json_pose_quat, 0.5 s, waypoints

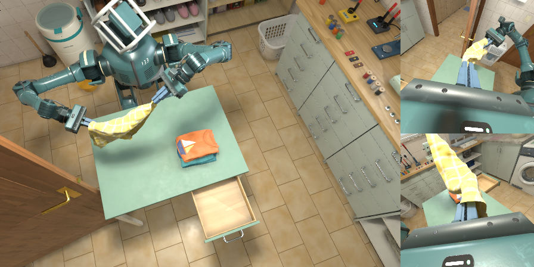R 453 -184 1190, 42 83 -36, 90 -44 1, 3. L 468 78 1321, 27 -84 -47, -95 -30 0, 3. Base. Camera 1015 108 2184, -39 11 -92, 26 97 0
{"right": {"position": [0.453, -0.184, 1.190], "rotation": [0.293, -0.698, -0.438, -0.485], "gripper": 0.003}, "left": {"position": [0.468, 0.078, 1.321], "rotation": [0.304, 0.690, -0.508, 0.417], "gripper": 0.003}, "base": [0.000, 0.000, 0.000]}

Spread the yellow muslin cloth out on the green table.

{"right": {"position": [0.475, -0.207, 1.201], "rotation": [0.198, -0.792, -0.374, -0.440], "gripper": 0.000}, "left": {"position": [0.481, 0.075, 1.288], "rotation": [0.292, 0.697, -0.525, 0.391], "gripper": 0.005}}
